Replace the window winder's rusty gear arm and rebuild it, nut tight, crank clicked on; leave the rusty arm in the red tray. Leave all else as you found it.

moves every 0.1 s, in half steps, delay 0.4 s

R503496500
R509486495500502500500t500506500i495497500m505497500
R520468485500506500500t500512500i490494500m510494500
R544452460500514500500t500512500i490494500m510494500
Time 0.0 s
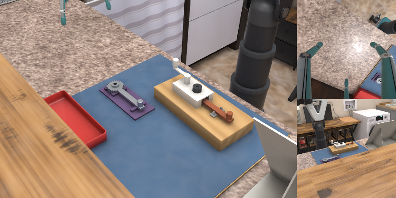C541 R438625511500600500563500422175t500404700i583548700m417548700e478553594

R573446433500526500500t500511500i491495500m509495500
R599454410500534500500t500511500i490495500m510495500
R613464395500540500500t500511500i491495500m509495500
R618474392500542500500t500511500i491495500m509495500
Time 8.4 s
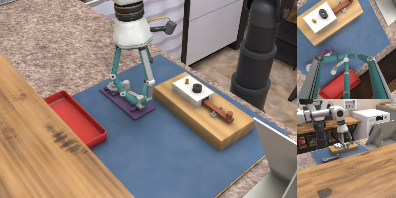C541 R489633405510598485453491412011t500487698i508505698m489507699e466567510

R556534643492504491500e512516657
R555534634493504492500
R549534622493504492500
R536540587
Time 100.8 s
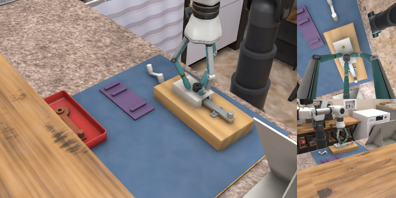C541 R527637422499600500600501502031t500478699i519511699m481511699e471558493

R503496500500354500500
R503498500500354500500
R504498501500352500500
R504498501500354500500
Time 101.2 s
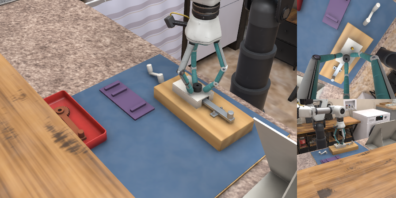C541 R527637422500600501564500577031t500478699i519511699m481511699e470554492

R503498500500364500500
R503498500500382500500e500478497
R503498500500420500500
hold
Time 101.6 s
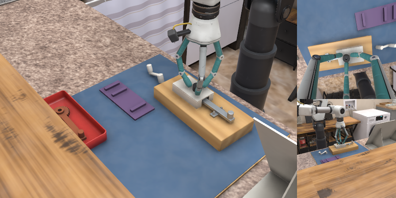C541 R528637422500600500484500599031t500478699i519511699m481511699e470550492

hold
hold
hold
Rt500502500i498499500m502499500
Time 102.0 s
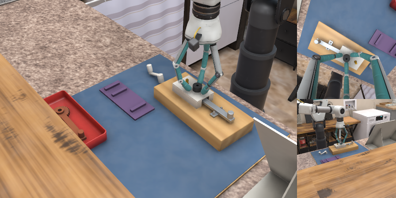C541 R528637422499600500435500576031t500478699i519511699m481511699e471548491

Rt500504500i496498500m504498500
Ri496498500
Rt500504500i496498500m504498500
Rt500504500i499500500m504498500
Rt500499500
Rt500503499i494496498m504498498
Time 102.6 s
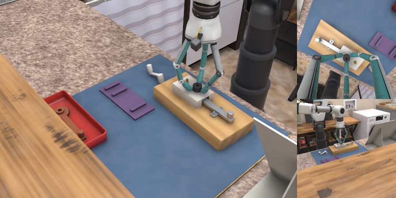C541 R528637422500600500435500576025t500481699i516509699m484509699e470547491

Rt500508497i488492495m510494496
R503498500500506500500i489494496m508495497
R503498500500534500500t500508497i488494496m510494496
R503498500500572500500t500509498i488493496m511494496
R503498500500608500500i487494496m511493496
R503498500500630500500m511492496
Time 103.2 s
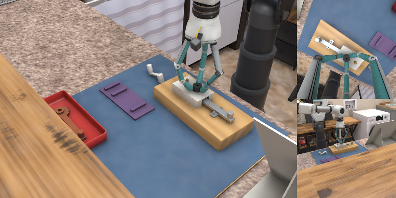C541 R527637422500600500435500576020t500483699i514508699m486508699e470548491

R503498500500642500500t500509497i486494495m512492495
R503498500500646500500i486494495e498516506
R503498500499648502500t500511496i484493494m514491494
R503498500500648503500t500512496i482492494m516490494
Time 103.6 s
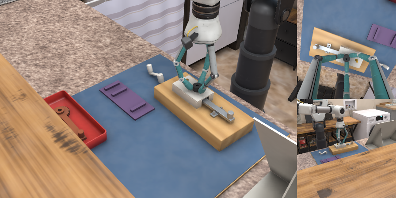C541 R528637422500600500472500596019t500484699i515508699m487508699e470550492

R503498500502648501500i482491493
R503498500500648500500e499516504
R503498500500648500500m516489493
R503498500499648502500
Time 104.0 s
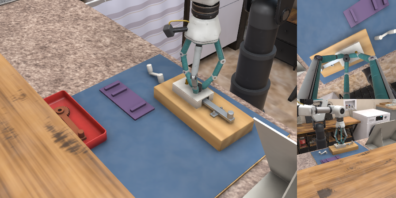C541 R527637422500600500553500585019t500484699i514508699m487508699e470553492

R503498500499648502500
R503498500500648500500
R503498500500648500500e499522507
R503498500500648500500
